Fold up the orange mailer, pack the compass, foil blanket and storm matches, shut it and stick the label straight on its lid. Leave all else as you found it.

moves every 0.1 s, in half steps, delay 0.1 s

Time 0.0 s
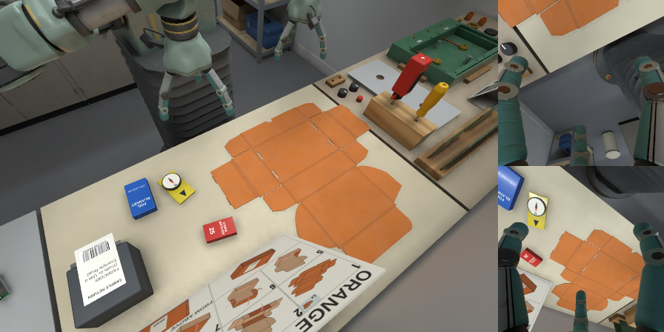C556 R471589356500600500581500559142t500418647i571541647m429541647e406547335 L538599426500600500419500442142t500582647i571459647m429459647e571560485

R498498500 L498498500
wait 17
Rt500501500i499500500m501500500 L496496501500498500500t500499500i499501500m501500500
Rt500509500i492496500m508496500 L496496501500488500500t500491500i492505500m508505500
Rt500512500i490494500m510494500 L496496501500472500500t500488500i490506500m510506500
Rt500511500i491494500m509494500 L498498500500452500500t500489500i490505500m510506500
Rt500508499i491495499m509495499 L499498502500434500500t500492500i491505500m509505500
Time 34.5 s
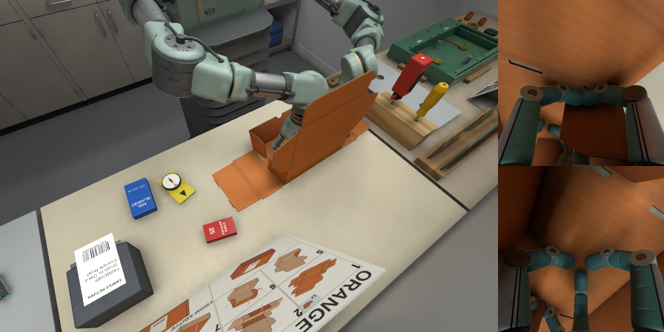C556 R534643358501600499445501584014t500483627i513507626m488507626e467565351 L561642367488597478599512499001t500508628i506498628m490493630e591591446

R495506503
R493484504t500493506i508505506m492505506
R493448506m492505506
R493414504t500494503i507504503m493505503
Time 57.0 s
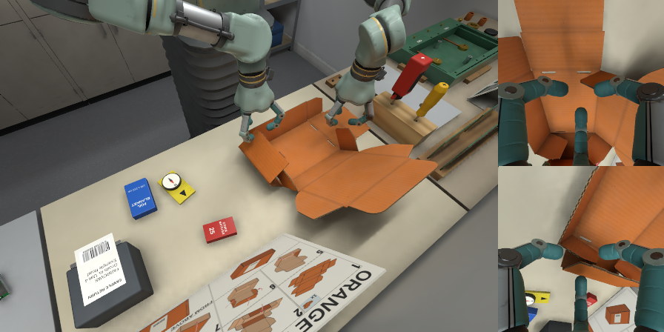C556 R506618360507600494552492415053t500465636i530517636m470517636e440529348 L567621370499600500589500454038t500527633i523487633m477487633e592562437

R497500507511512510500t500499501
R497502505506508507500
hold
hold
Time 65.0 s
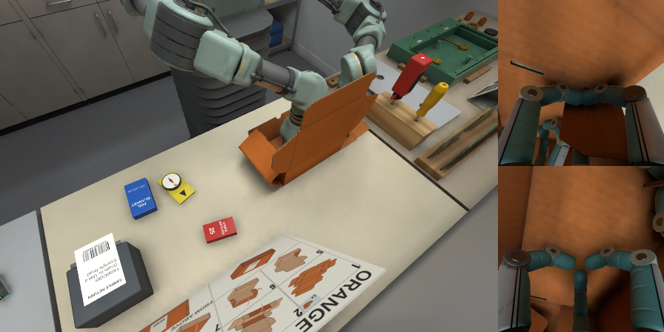C556 R534643358501600499546499411014t500484626i513507627m487507626e471552353 L560642367488597478599512499001t500508628i506498628m490493631e592588445

hold
R494508499
R494490499
R494470499
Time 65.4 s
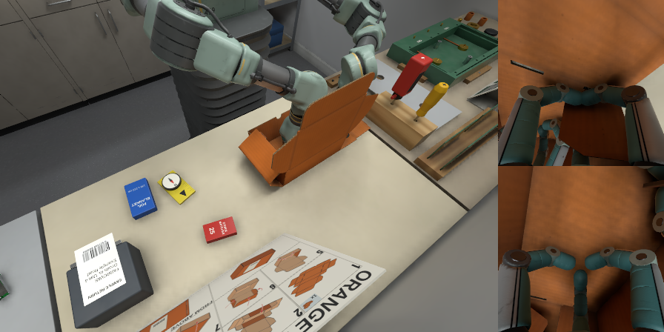C556 R534643358501600499546499411015t500483626i513507627m487507627e471552353 L560642367488597478599513500001t500508628i506498628m490493631e592588445

R496452499m495503504
R498422499t500498502
R498398499t500497501i503502501m497502501
R496386499502500500500t500497501i504502501m497502501
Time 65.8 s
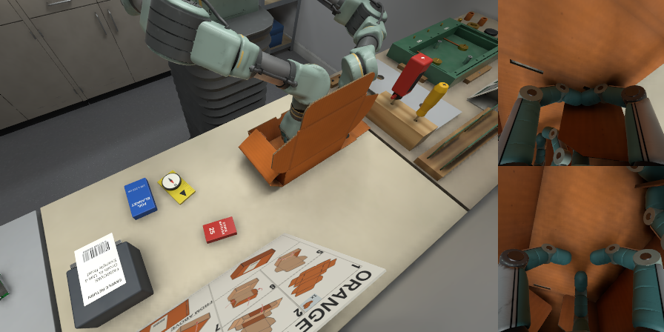C556 R533635358500600499546499411028t500477632i519511632m481511632e469545353 L560642367488597479599513500001t500507628i506498628m490493630e592588445

R492384500503500497500t500497500m497502500
R479396497510500489500t500495500i505503500m496503500e442436491
R460410495515500478500t500497500i503502500m497502500
R434432491525500465500t500495500i505503500m495503500
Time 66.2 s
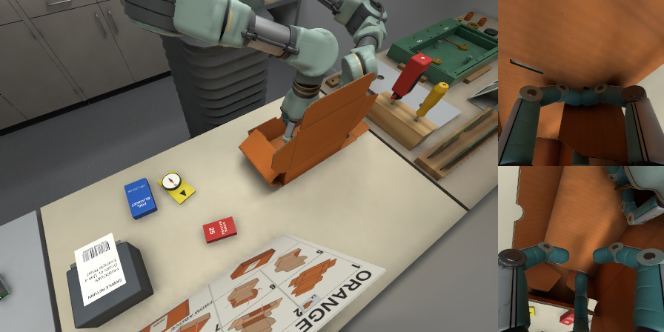C556 R532619358502600501546500411036t500474633i523513633m478513633e465536353 L560642367487597479599513500001t500507628i506498628m490493630e592588445

R411450488532500453500t500498500i502501500m497501500
R394464486538500444500t500495502i504503502m495502502
R386476486541500439500t500496503i504503504m495502504
R388490485538500442500t500495504
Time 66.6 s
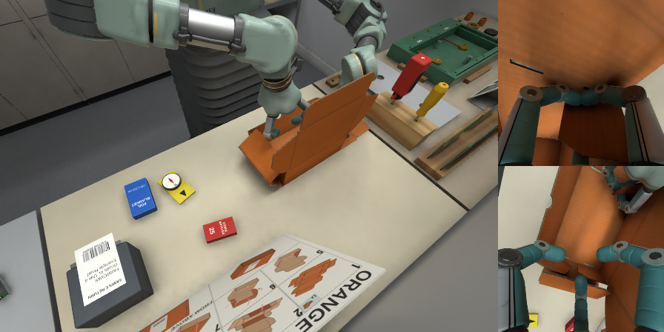C556 R520609357525595517547503412045t500469633i527515633m473515633e437536345 L560642367488597479599513500001t500507628i506498628m490493630e592588445

R394506484533500449500i503501503m497502503
R404530483524500464500t500499501
R416550483517500476500
R435560486
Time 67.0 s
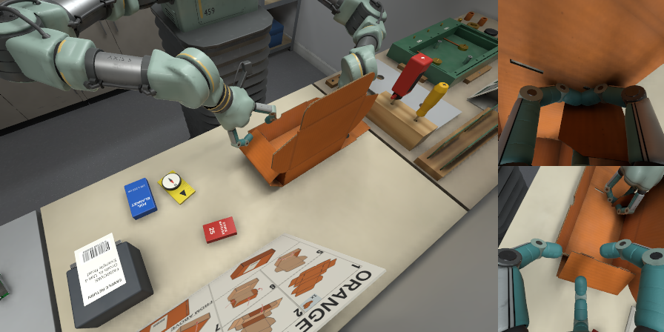C556 R503609355551579534548506413055t500465637i531518637m469518637e404552345 L560642367488597479599513500001t500507628i506498628m490493631e592588445

R455558490505500495500
R479552499t500499500
R499546504
R512538509t500499501
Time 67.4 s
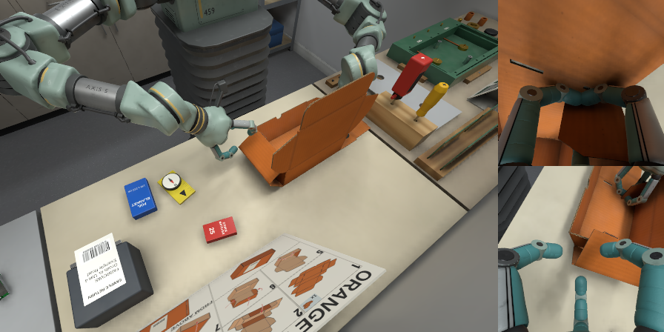C556 R494618353556574537549507413055t500465637i531518637m469518637e395560348 L560642367488597479599513500001t500507628i506498628m490493631e592588445

R519530510
R522516513494502501500e519494494 Le492520500
R524504517486504501500
R526498523474506504500
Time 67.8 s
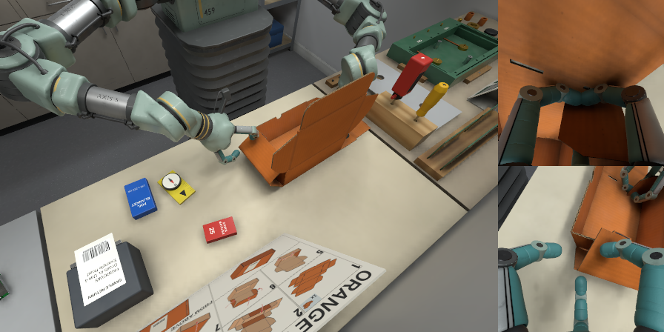C556 R496623355556575537549506413056t500464637i531518637m469518637e397562347 L560642367488597479599513500001t500507628i506498628m490493630e592588445

R527500527466510506500
R529502528459512508500
R527502527457512508500
R523500519466510504500m501500500
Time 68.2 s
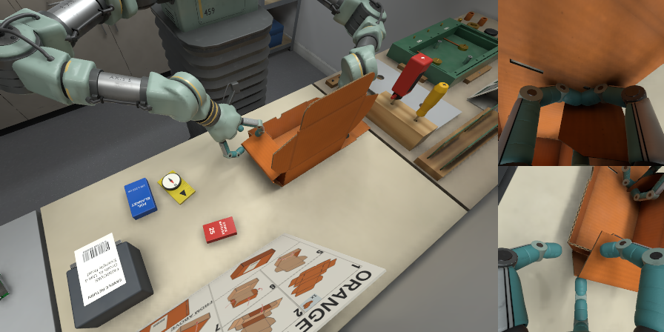C556 R500624359554582518544490411056t500464638i531518637m468518637e403554345 L560642367488597479599513500001t500507628i506498628m490493631e592588445

hold
R507498503
hold
hold
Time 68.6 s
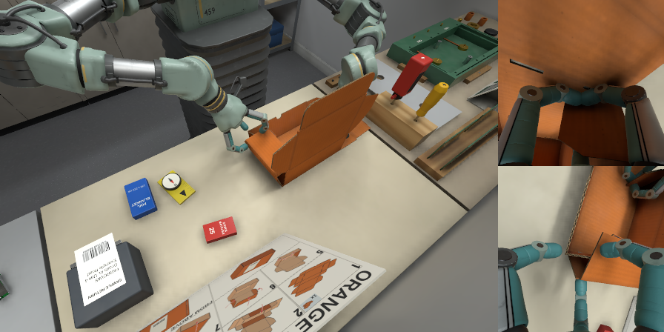C556 R502624360554584506541480411056t500464638i531518637m468518638e405553344 L560642367488597479599513500001t500507628i506498628m490493631e592588445

hold
R510502508484504502500m502499500
R520506514470508503500m503499499
R524508517461512501500
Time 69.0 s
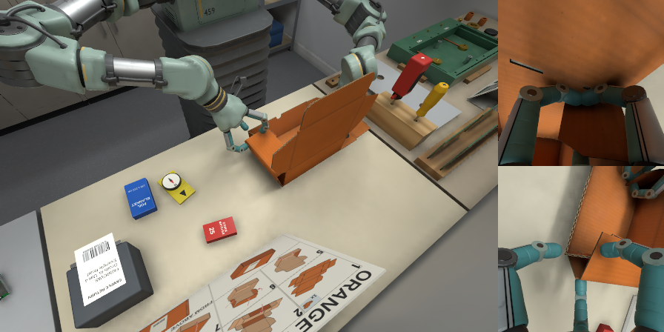C556 R503624361553585502540477411056t500464638i531518637m468518638e408553344 L560642367488597479599513500001t500507628i506498628m490493631e592588445

R525508511463512498500
R531506499468510503500
R536504487476508510500
R541504482483506516500i500501500
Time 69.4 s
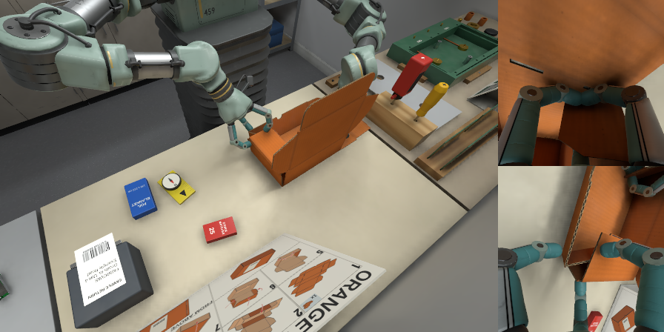C556 R506625361552583482535460415056t500464638i531517637m467517637e419553342 L560642367488597479599512500001t500507628i506498628m490493631e592588445

R539504483491504523500m505501500
R534506486497502523500
R524508490504502524500m508501500
R519512494507500523500t500501499m510501499
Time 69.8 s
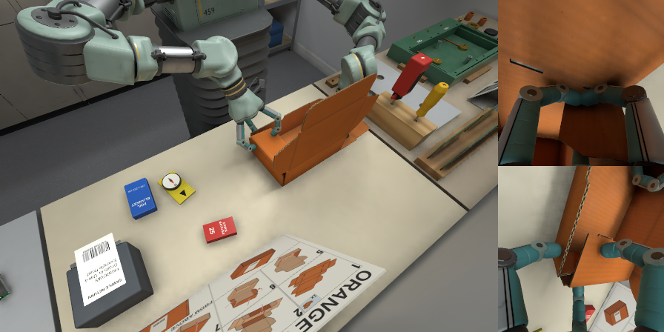C556 R511626359542588477537460416059t500464638i531518637m463516638e430549342 L560642367488597479599513500001t500507628i506498628m490493631e592588445

R515518494512498524500t500503499i497499499m511501499
R511526495514498523500t500507498i490495497m515497497
R505532495517498521500t500512496i484491494m521492493
R501536496517498519500t500518492i477487488m529486486
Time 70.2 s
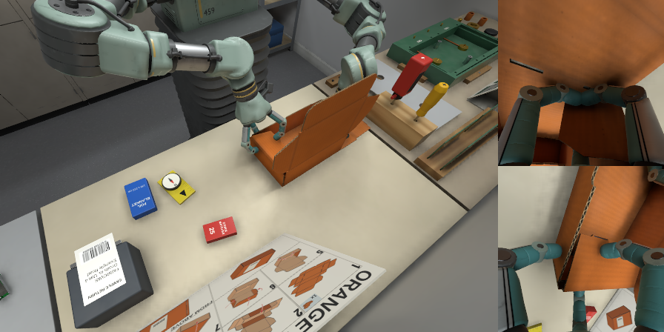C556 R512629358530594482541470414053t500467636i528516635m465517637e436547343 L560642367488597478599513500001t500507628i506498628m490493631e592588445

R498536499516498517500t500517491i480488488m529485484
R498530499513498513500t500515492i487493489m527485480
R499526496511498510500t500514490i496499497
R499520496510498508500i501502502m520486484
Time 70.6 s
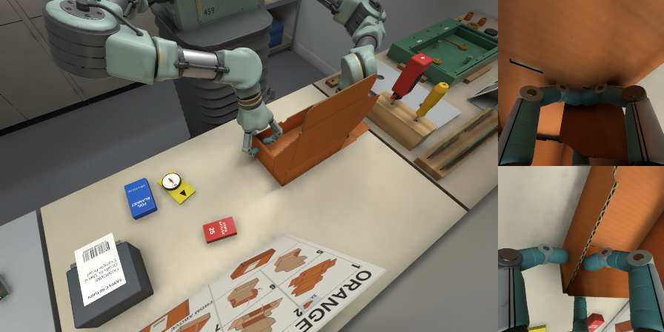C556 R510633358522597489544480412028t500474632i510505625m475513633e437548343 L560642366488597478599512500001t500507628i506498628m490493631e592588445

R498516499510498506500i503503504m518487487
R498512499509498504500t500506497i506504505m511491493
R498510499507498504500t500507497i502502501m512492493
R496508499t500508497i496498497m513492492
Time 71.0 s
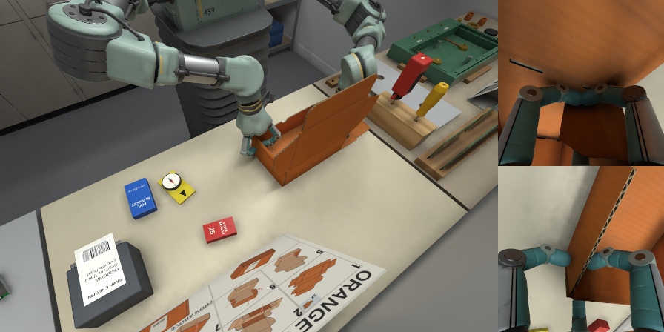C556 R508636358518598495545487412024t500478628i514508629m479507628e437550343 L560642366488597478599513500001t500507628i506498628m490493631e592588445

R494508501t500513495i488494493m517490491
R492506502502500500500t500515495i487493493m518490491
R492504502t500515495
R492504500i490495495m517491490
